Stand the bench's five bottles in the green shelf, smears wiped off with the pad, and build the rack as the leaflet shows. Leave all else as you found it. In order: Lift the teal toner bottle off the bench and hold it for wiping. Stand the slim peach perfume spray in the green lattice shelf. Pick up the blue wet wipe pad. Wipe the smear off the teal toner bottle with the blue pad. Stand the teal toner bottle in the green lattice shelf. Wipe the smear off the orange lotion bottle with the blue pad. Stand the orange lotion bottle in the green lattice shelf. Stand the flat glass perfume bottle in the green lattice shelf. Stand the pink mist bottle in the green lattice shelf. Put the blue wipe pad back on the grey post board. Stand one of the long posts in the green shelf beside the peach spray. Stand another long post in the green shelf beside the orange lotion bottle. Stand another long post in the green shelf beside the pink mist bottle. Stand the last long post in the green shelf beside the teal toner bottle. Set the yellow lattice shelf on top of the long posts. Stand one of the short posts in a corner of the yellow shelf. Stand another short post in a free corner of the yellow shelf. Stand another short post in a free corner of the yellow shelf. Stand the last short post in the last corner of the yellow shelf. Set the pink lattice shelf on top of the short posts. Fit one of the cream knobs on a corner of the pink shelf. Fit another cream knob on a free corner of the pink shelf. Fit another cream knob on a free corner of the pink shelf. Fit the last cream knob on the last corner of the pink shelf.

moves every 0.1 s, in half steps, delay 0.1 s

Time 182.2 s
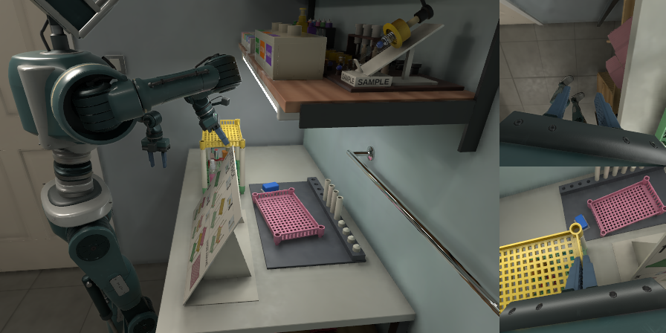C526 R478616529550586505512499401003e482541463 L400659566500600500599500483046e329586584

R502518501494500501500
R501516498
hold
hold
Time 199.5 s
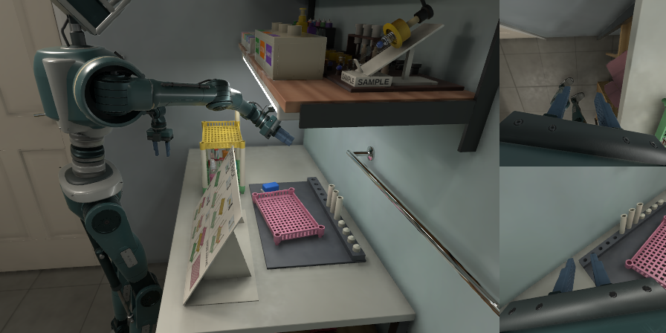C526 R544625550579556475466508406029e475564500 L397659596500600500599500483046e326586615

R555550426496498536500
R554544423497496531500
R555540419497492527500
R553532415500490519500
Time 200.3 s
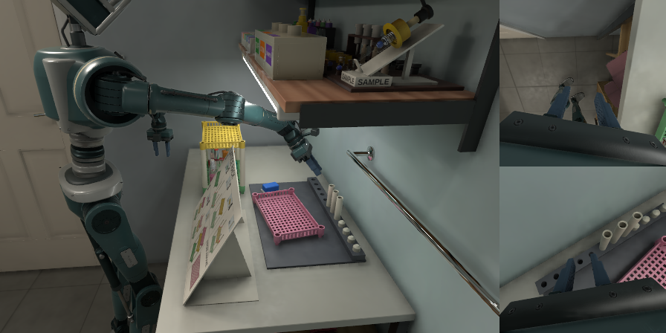C526 R566640515562576481476495403029e486568477 L397659596500600499599500483046e326586615

R519494426504486483500
R512494448503490485500
R507498467502494489500
R504498486
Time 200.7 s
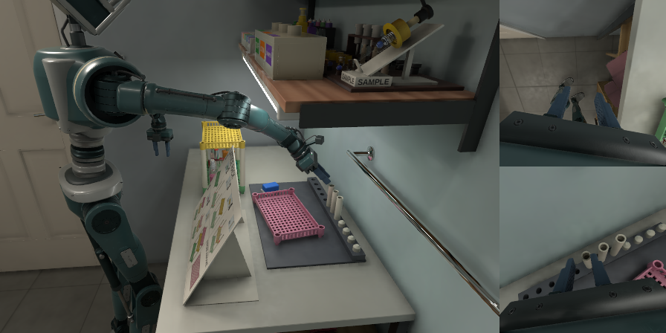C526 R570640501571570488484499401029e490564458 L397659596500600500599500483046e326586615

hold
hold
hold
R507516500
R513532499
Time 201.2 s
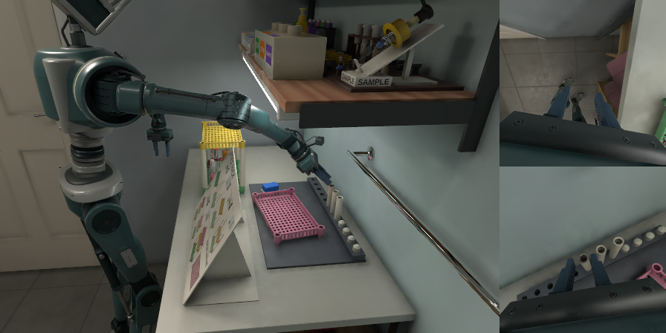C526 R571639500572569489485500401029e490563455 L397659596500600500599500483046e326586615

R516540498
R517538496
R514532497
R510526499
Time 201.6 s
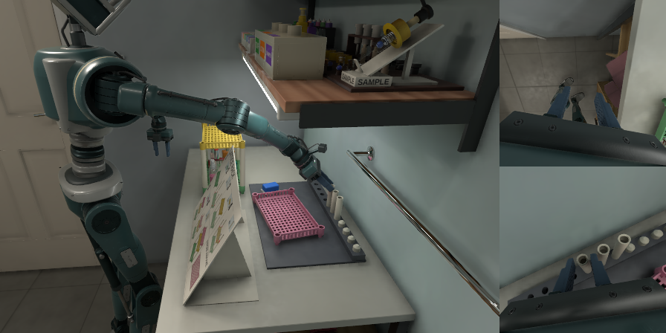C526 R574648499572569489485500401029e488571462 L397659596500600500599500483046e326586615

R507516500
R503510499
R501504498
hold
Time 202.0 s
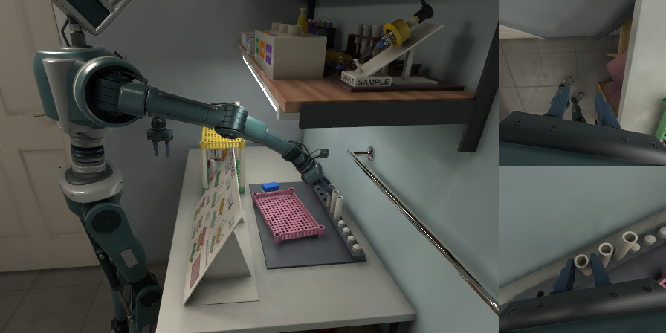C526 R576651499572569489485500401029e487573464 L397659596500600500599500483046e326586615

hold
R500500500500500500470
hold
hold
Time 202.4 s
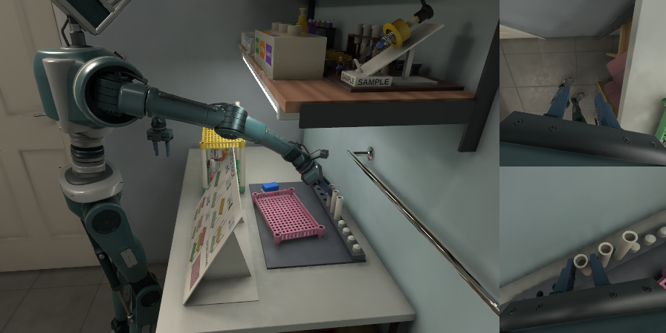C526 R576651499572569489485500401023e487574464 L397659596500600500599500483046e326586615

hold
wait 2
R500492500
R500482500
R500468500
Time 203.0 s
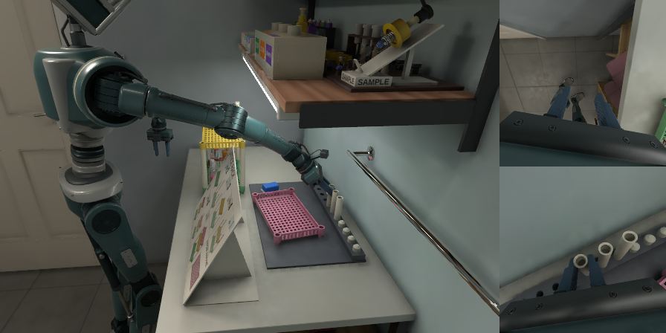C526 R576651499572569489485500401020e487573463 L397659596500600500599500483046e326586615

R498460506
R487460542500506496500
R475464576500512493500e494482553
R464466596500514493500
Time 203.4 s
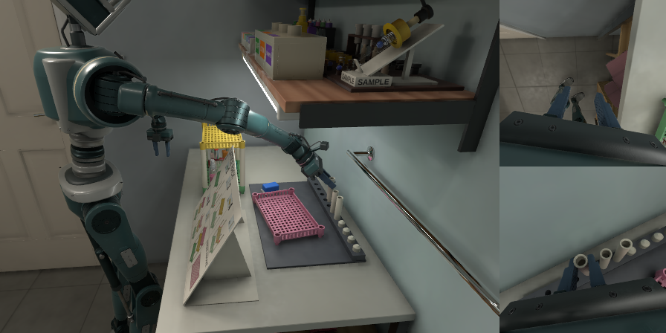C526 R575643502572568488483501401020e489569462 L397659596500600500599500483046e326586615

R463464595500516493500
R458468592502514494500
R454466589502514494500
R449464586503512492500
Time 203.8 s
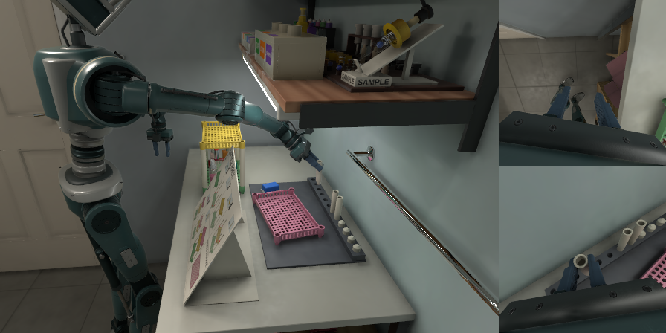C526 R566636522574564481473502404020e485567478 L397659596500600500599500483046e326586615

R444464583503512492500
R439464580503510492500
R435462575500508493500e469484556
R428460568500504493500e478476545
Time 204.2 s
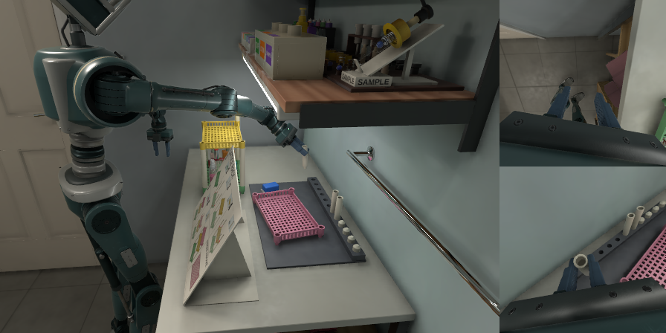C526 R552627542576560475464506407020e478566495 L397659596500600500599500483046e326586615

R422460562500502493500e482476531
R419458555500496493500e491468518
R416454548500492493500
R417448544497484493500
